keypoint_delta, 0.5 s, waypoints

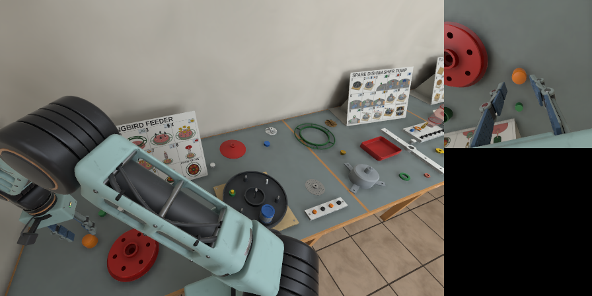R -464 639 246, 1 100 -1, -94 1 -33, 54. Base. Camera 727, 0 71 70, 100 0 0

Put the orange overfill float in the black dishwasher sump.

R498554497497501501497499501
